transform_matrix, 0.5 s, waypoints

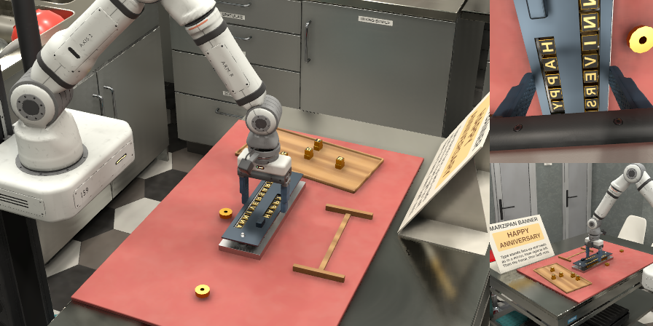R 548 114 927, 0 -1 -100, -100 -3 0, 83. Base. Camera 1153 -1273 1982, -36 77 -53, 91 41 -2
matrix: 0.034 -0.999 0.003 0.548 -0.999 -0.034 -0.005 0.114 0.005 -0.003 -1.000 0.927; gripper: 0.083
base: 0.000 0.000 0.000

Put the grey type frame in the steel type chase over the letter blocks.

matrix: 0.034 -0.999 0.004 0.548 -0.999 -0.034 -0.005 0.113 0.005 -0.004 -1.000 0.916; gripper: 0.072
